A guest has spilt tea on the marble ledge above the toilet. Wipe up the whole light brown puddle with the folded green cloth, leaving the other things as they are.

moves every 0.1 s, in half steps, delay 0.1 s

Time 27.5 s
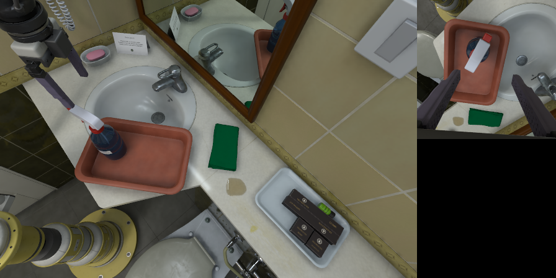C563 R433600327500600500508500600080e384546274

hold
R516506500500500498500
R538514500499500494500
R565524500498502490500
R585532501498502486500
R595536503498502484500
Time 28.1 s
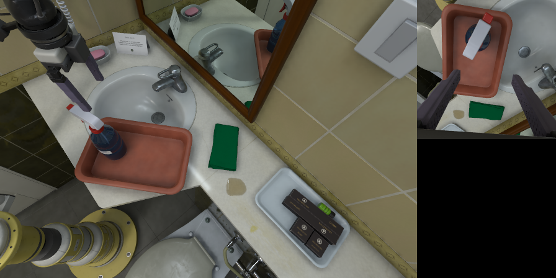C563 R446605327507600499509500600080e390549277

R597536501498502484500
R597536501498502484500
R597536501498502484500
R599536501497502483500
R599536501497502481500
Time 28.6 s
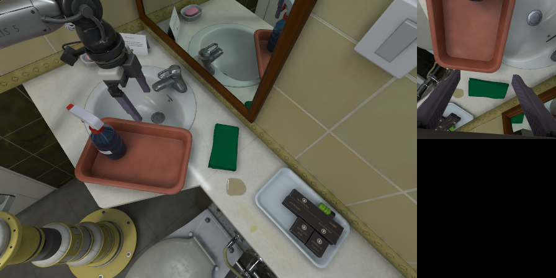C563 R473615327522598496511501599080e403558284

R597538501499502482500
R595538501498502484500
R595542501498502484500
R591550502498502484500
R585560503500502486500
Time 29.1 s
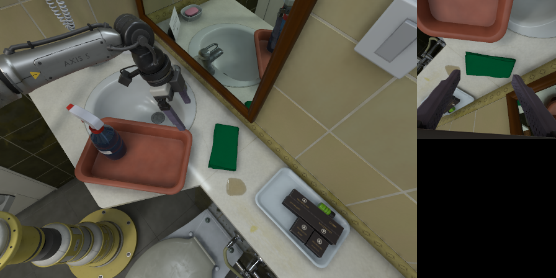C563 R499626328536593494513501599080e417572289

R577568500500502486500
R569576501500502488500
R561584501500502488500
R553588500500500490500
R546584501499500492500
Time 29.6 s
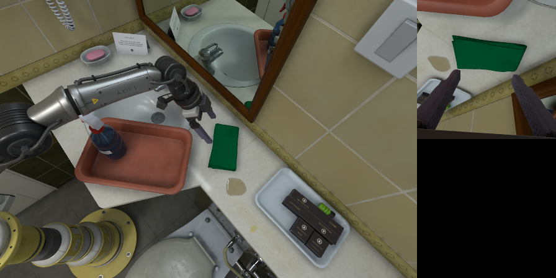C563 R518648327546589493515500599080e428588292

R540572502499500492500
R530556501499500494500
R518532501
R506514501
R502500500
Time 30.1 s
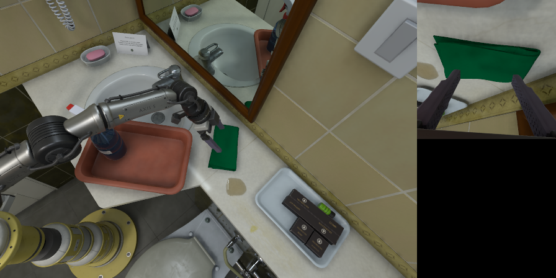C563 R524661328549587492515500599080e432598294

hold
R500500500
R504510499
R515524496498500498500
R521534493
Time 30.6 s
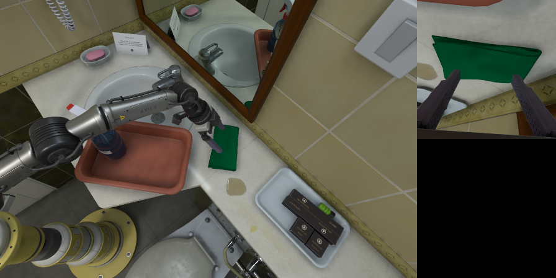C563 R526663327550586492515501599080e433601294

R523540493498500500500
R521534495498498500500
R515526496498498500487
R510514500
R504506501500502500480
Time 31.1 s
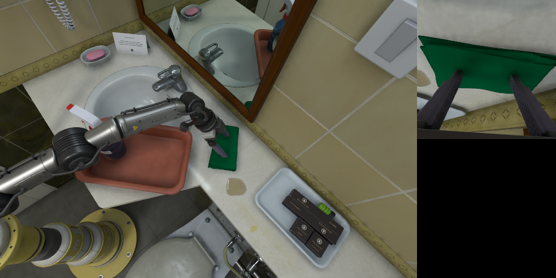C563 R531670326550586491514502599067e437611294

hold
R498504500500502500490
R498502500502502500490
R500502500502502500490
R500502500500500500490
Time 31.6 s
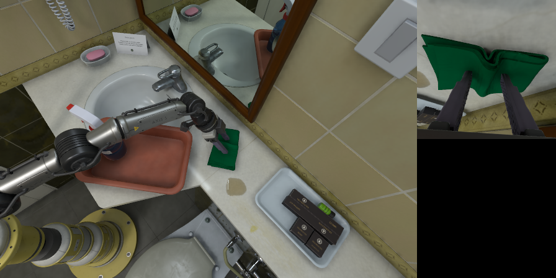C563 R531671326550586491516501599034e437611294

R500502500500500500490
R500502500500502500490
R500502498500502500490
R500502500500502500490
R500504500502502500492
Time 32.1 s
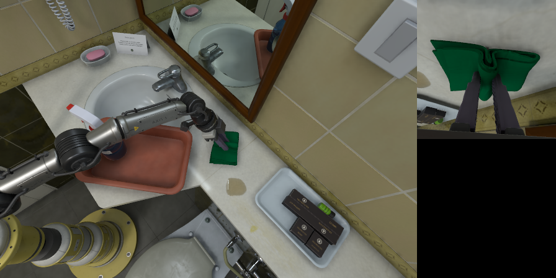C563 R531670326550586491517500598017e437612294

R500504500502500500492
R500506498500500500493
R500506498500500500493
R500506500500500502493
hold
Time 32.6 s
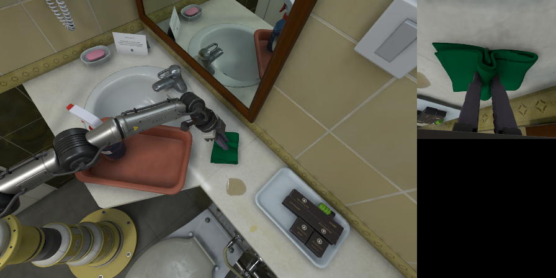C563 R531670326550586491518500598013e437611294

hold
R499504496
R503504482
R507504465
R513504445
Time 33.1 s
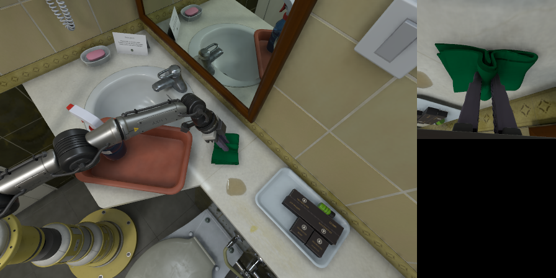C563 R531670323550586491518500598013e437608292

R515504431
R513504431
R511504439
R508504447
R507504453
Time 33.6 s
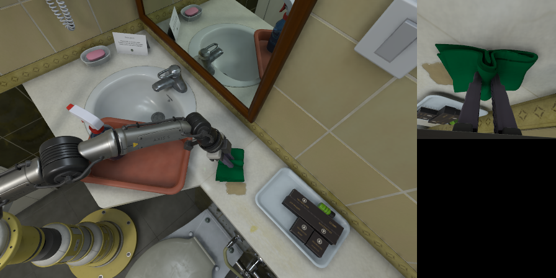C563 R535670307550586491517500598013e438600283

R505504456
R504504460
R504504460
R504504462
R504504460
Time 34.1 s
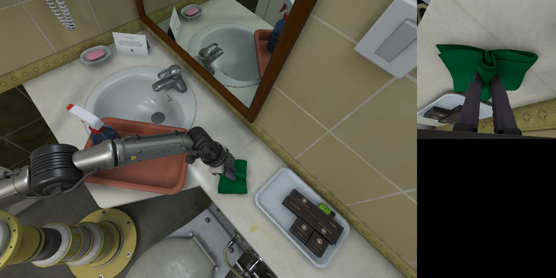C563 R536670296550586491517500598013e439596277

R506504460
R506504462
R505504468
R512504490
R517504511
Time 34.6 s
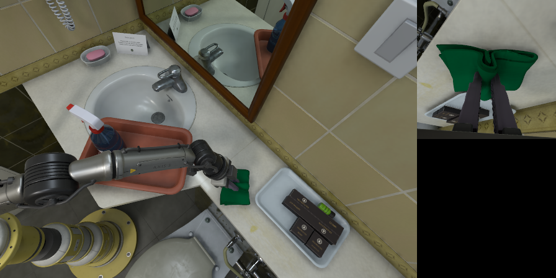C563 R538670289550586491518500598013e440596273

R510504528
R500504536
R487504532
R477504521
R475504502
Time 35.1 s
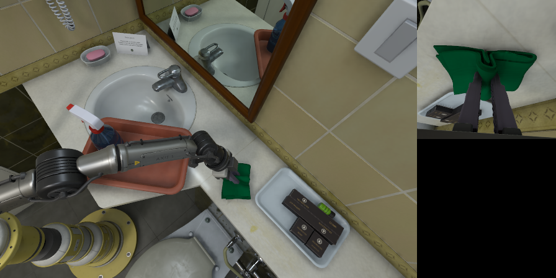C563 R537670296550586491518500598013e439597277

R480502485
R487504466
R494504450
R501504439
R506504436
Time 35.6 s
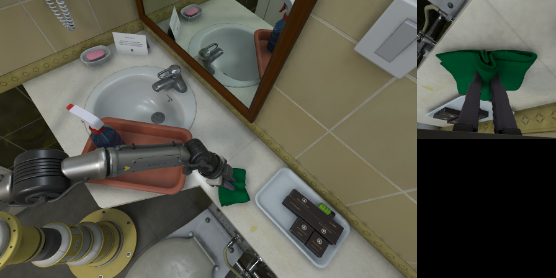C563 R534670287550586491517500598013e437591272

R511504439
R516504448
R518504460
R518504476
R510504502
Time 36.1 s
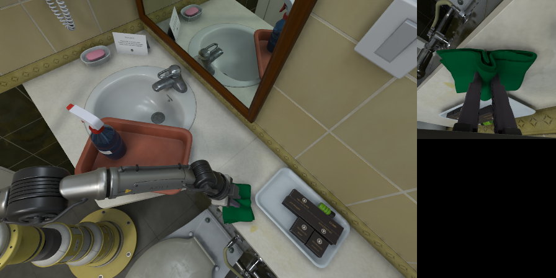C563 R538670276550586491517500598013e440592266

R502504527
R494504550
R491504561
R492504564
R492504564
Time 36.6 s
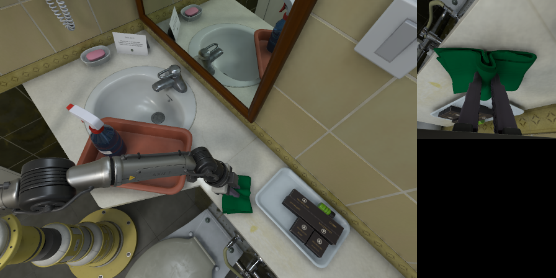C563 R537670287550586491518500598013e439595273

R490502565
R490504565
R492504566
R492504568
R489502571
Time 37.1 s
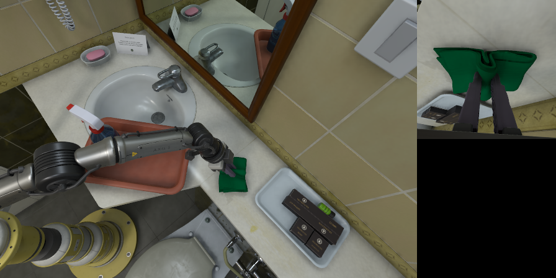C563 R535670305550586491518500598013e438600282

R487502573
R484504576
R484504574
R487504561
R491504543
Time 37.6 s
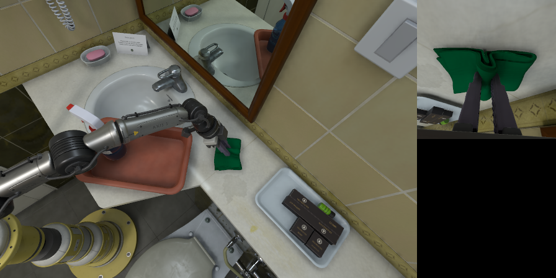C563 R531670323550586491518500598013e437609293

R494504523
hold
R499504504
hold
hold
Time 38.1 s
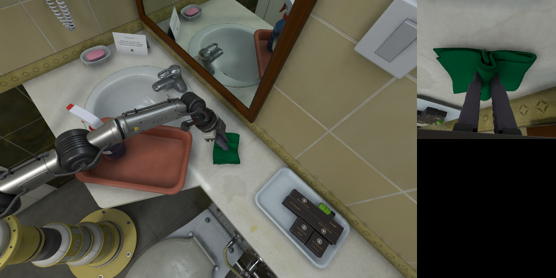C563 R531670326550586491518500598013e437612294

R498504502500500500540
R498504502500500500540
R500502500502500500540
R500502500502500500540
R500500500500500500529
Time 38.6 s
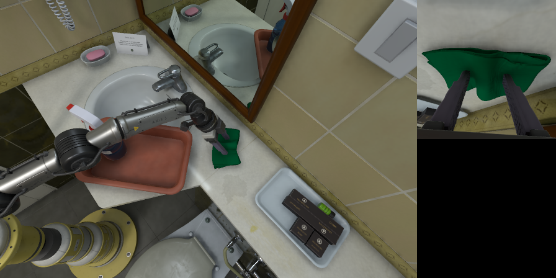C563 R531671326550586491518500598065e437611294

hold
hold
hold
R500498500
R490482500
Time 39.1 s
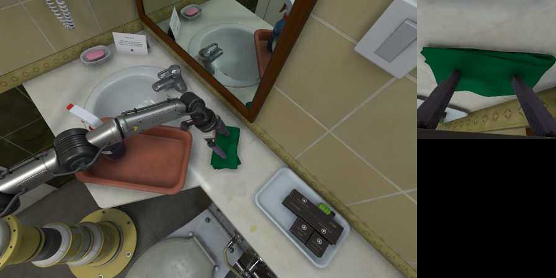C563 R530670326550586491518500598080e437611294

R477460505
R466436509
R458426508
R457424505
R459428506
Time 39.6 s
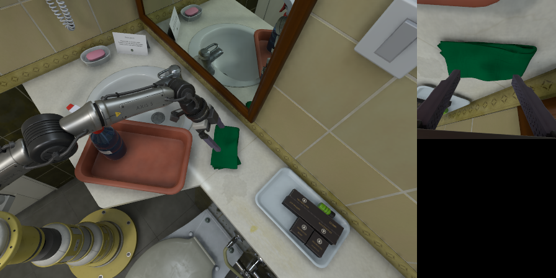C563 R521654328550586491518500598080e429592293

R467442507
R475458504
R488480502
hold
R500502500
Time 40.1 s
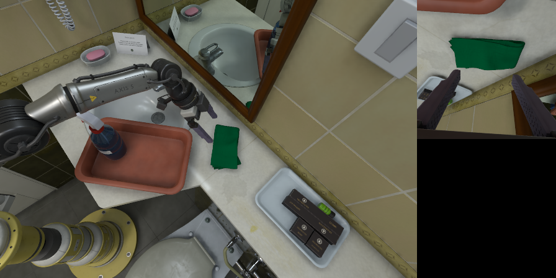C563 R516645329550586491518500598080e425585293

hold
hold
hold
hold
hold
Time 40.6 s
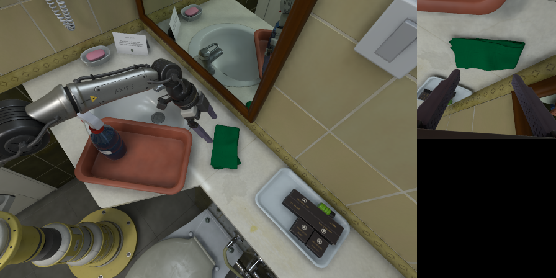C563 R516645329550586491518500598080e425585293

hold
hold
hold
hold
hold
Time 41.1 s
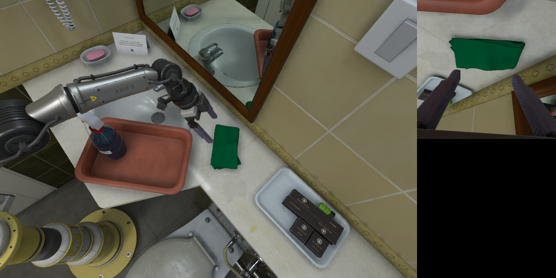C563 R516645329550586491518500598080e425585293

hold
hold
hold
hold
hold
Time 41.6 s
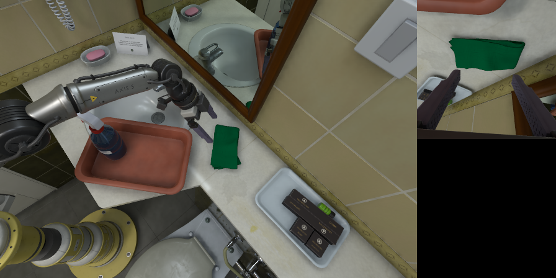C563 R516645329550586491518500598080e425585293

done
